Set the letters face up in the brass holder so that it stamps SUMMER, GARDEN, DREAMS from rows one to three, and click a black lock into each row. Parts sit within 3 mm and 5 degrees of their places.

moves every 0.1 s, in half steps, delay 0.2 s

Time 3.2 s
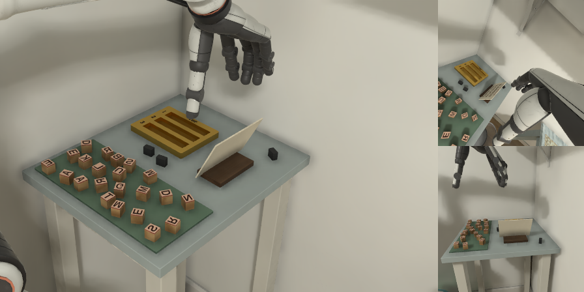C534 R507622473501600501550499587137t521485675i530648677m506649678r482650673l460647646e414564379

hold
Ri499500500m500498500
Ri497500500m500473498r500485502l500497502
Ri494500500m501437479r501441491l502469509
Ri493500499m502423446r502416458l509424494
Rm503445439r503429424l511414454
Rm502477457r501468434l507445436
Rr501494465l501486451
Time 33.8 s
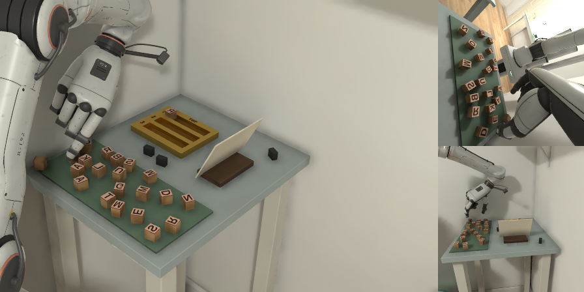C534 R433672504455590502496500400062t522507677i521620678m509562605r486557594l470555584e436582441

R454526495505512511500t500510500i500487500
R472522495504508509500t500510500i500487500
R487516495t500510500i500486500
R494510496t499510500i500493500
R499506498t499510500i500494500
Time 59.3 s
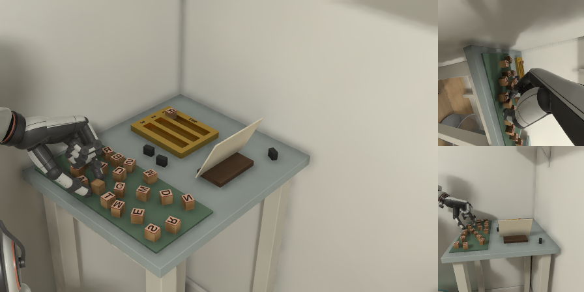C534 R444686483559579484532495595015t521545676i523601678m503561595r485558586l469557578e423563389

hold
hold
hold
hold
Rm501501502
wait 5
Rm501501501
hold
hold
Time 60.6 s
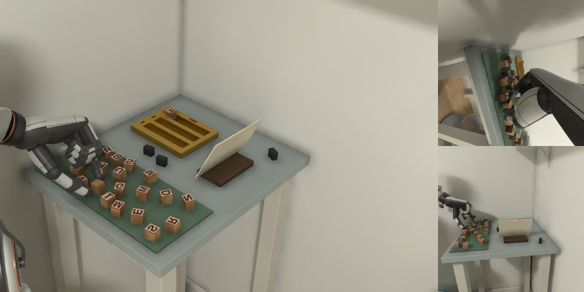C534 R444686483559579484532495595014t521545676i523600678m505561596r485558586l469557578e423563389

hold
hold
hold
Rm501501501
hold
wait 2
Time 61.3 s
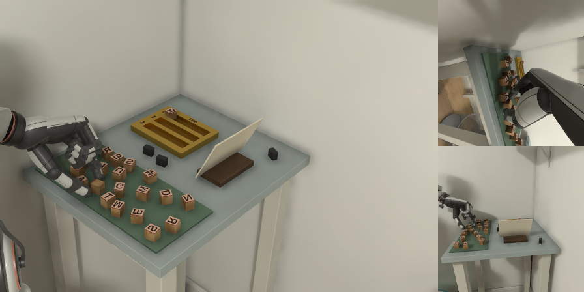C534 R444686483559579484532495595014t521545676i523599678m506562596r485558586l469557578e423563389

hold
Rm501500500
hold
hold
hold
Rt500501500
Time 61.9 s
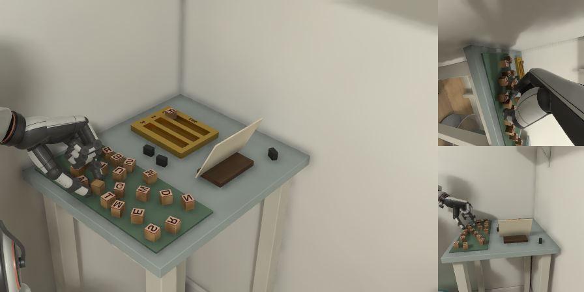C534 R444686483559579484532495595014t521545676i522598678m508562596r485558586l469557578e423563389

hold
Rm501500500
hold
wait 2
Ri499499499
hold
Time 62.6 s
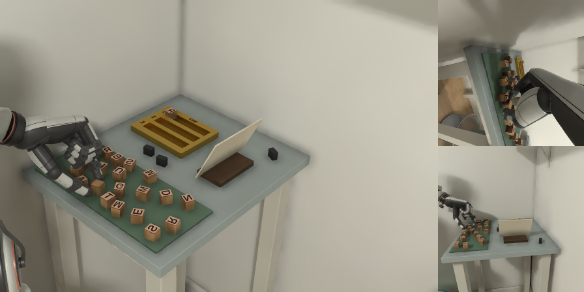C534 R444686483559579484532495595013t522546676i522598678m509562596r485558586l469557578e423563389

Ri500499500
hold
hold
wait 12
R502492499
R502482499
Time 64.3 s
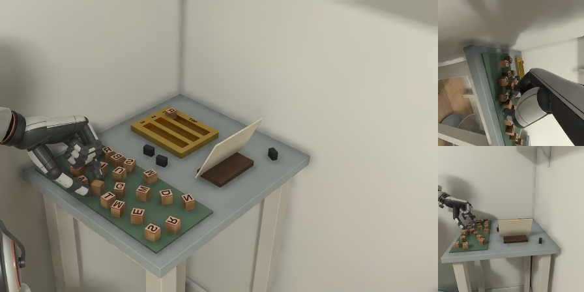C534 R444686483559579484532495595012t522546676i522597678m509562596r485558586l469557578e423563389

R503470501
R510462502
R529460507
R551464512
R560478517
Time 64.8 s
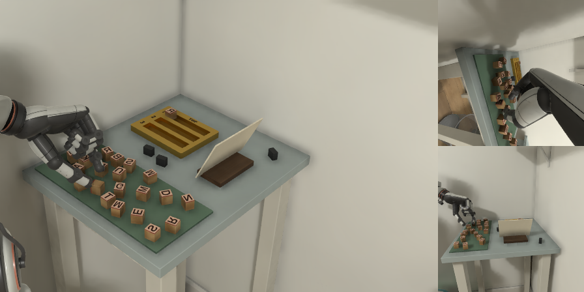C534 R446679484559579484532495595012t522546676i522597678m509562596r485558586l469557578e425563385

R559490515502500499500
R547504512
R531512506
R516514502
R506510499
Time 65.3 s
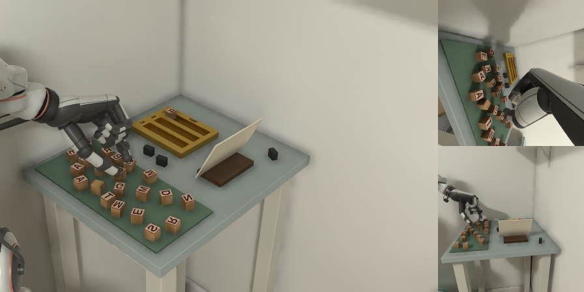C534 R460676488559579484532495595012t522546676i522597678m509562596r485558586l469557578e425563382

hold
R500502500
hold
hold
hold
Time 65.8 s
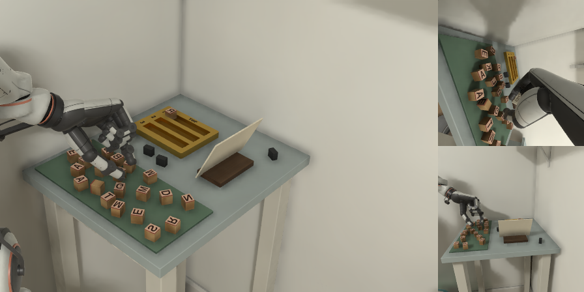C534 R461678488559579484532495595012t522546676i522597678m509562596r485558586l469557578e424563384

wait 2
Rt500498501i500502501m500500502
Rt499486504i501513503m499499517
Rt500468504i503525503m498513551r500500502l501500501
Rt500450500i507541500m497552573r500500503l501500502
Rt501458498i506534498m500584560r499501505l500500502
Ri506520497m502572528r500500503l500500502
Rt500486497i506510498r500500503l500500502
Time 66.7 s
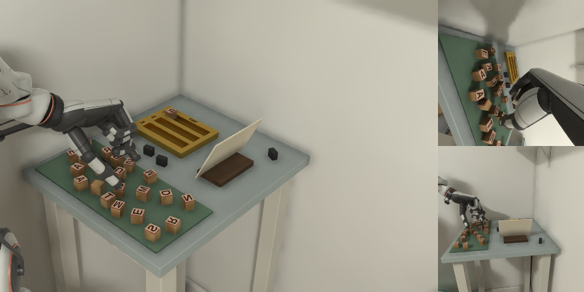C534 R461678488560579485532495595064t521515680i525625681m507575650r485558588l469557579e424563384

Rm501513499r500500502l501500502
Rr500499502l501500502
Ri500502500m500501500
Ri496501500m499479499
Ri492500500m498434478
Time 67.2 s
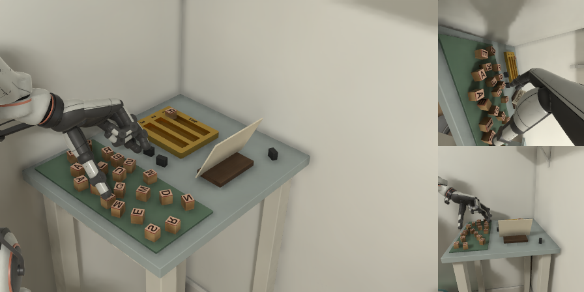C534 R461678488560579485532495595137t521485675i534648677m509649678r485558593l469557583e424563384

Ri491499500m499424450l501499501
Ri492499500m501442434r500500501
Rm502477451
hold
hold
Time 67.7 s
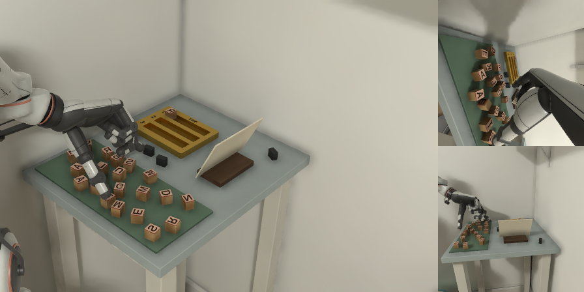C534 R461678488560579484532495595103t521484675i524648677m507568629r485557594l470556584e424563384

hold
R497492497t500509502i499494501
R492484497499500498500t500515502i499489501
R476484495498500495500t500515501i500489500
R462490493496498491500t500510500i500493499
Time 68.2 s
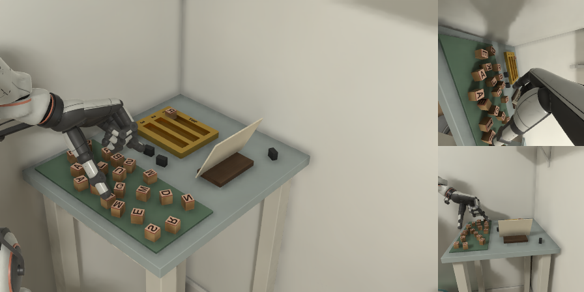C534 R461677488560579484532495595096t521486676i522644678m509562606r485557594l470556584e424563383

R446500492496498486500t500509499i500493499
R440514490493498485500t500510500i500489500
R453522493495500489500t500511500i500489500
R469524494497500493500t500511500i500488500
R485520496t500510500i500489500
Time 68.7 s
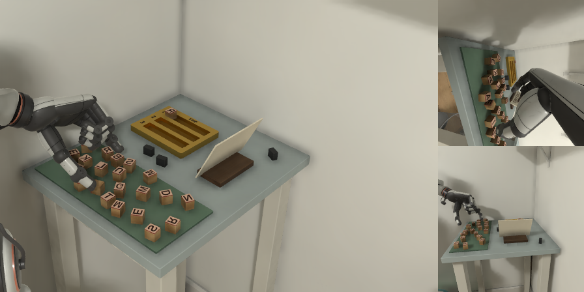C534 R449676486567572483530494595066t522507677i521626678m509562606r485557594l470556584e424563387

R497512497t500509500i500488500
R501506497498500501500t500509500i500488500
Rt500509500i500488500
Rt500509500i500488500
Rt500510500i500487500
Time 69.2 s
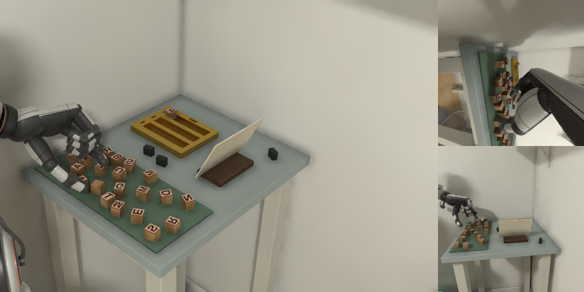C534 R445680485570569482529495595042t522522677i521608678m509562606r485557594l470556584e421563394

Rt500511500i500494500
Rt500511500i500494500
Rt500502499i500495499m500500499r500500499
Rt500501499i500493499m500500496r500500496l501500497
Rt500503500i500499500m499500500r499500500l501500500
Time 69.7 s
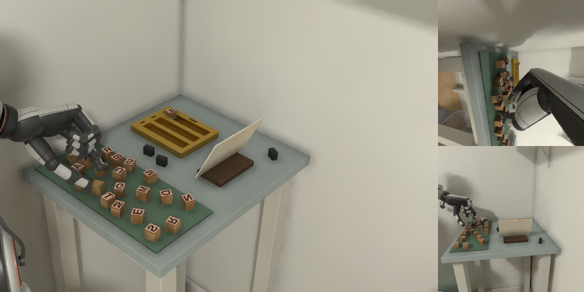C534 R445680485570569482529495596019t522538677i522594678m509562606r485557594l470556584e421563394

Rt500504500i500498500m500500499r499500499l501500500
R502500499t500500501i500502500m500500502r500500502l500500502
R503504501t499500500
R503508501t500501500r500500501
R502512499t500502500
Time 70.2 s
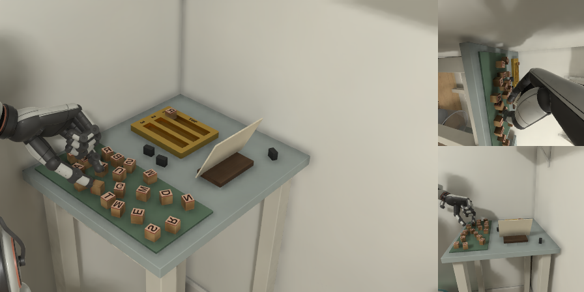C534 R445680485570569482529495596013t522541676i522589678m509562604r485557593l470556584e421563394

R502516499
R502518499m499500500
R501518497
R501514497
hold
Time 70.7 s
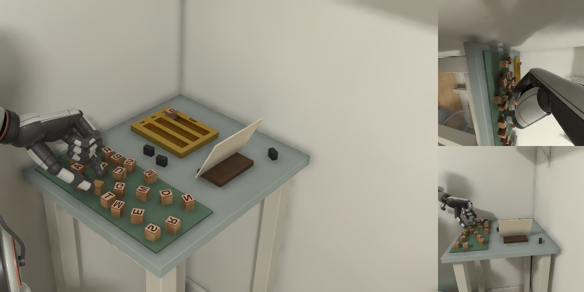C534 R445684486570569482529495595013t522542677i522590678m509562605r485557594l469556584e420563397

R502502499
Rt500503500i501499500
Rt500505500i501497500m499500500
Rt500505500i501497500
Rt499505500i500497500
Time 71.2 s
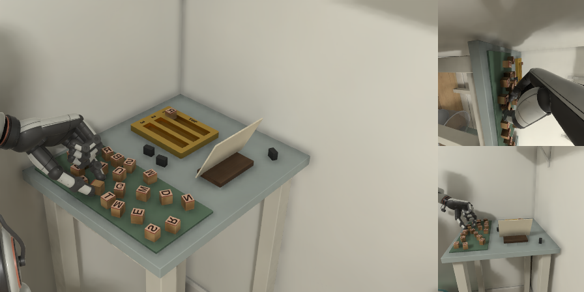C534 R445686486570569482529495595012t522543677i523590678m508562605r485557594l469556584e419564399

Rt499505500i500496500
Rt500505500
Rt501503499i500498499m500500499r500500499l501500499
Rm501500496r500501496l501500497
Ri499498499m501500495r501500496l501501496
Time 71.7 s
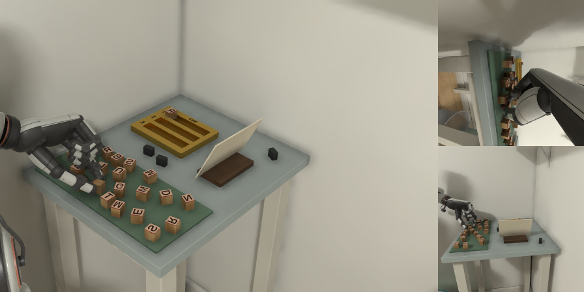C534 R445686486570569482529495596005t521549677i524587678m507562605r485557594l469556584e419564399

Rt500504499i499496499m501500495r501500496
Rm501500496r501501496l501501497
hold
hold
R500490500
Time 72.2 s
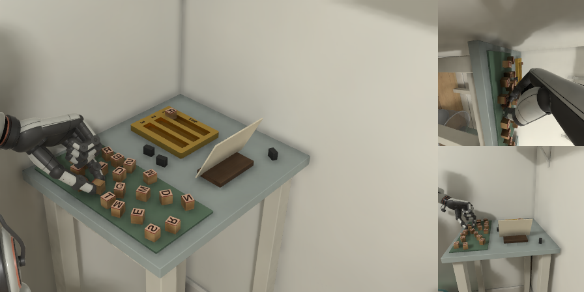C534 R445686486570569482529495596005t521548677i523586678m509562599r486557589l470557580e419564399

R500480500t501505499m500500499r499501499l500500499
R502464499
R507456501502500504500
R528458509506502517500
R552464518512504532500
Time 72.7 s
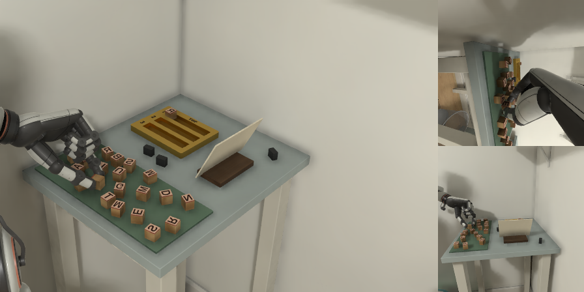C534 R445682486570569482529495596005t521549677i522586678m509562598r486558587l469557578e421563395

R564472520515506539500
R566478514517506543500
R561484510519504542500
R554488504521504537500
R550490499519504533500
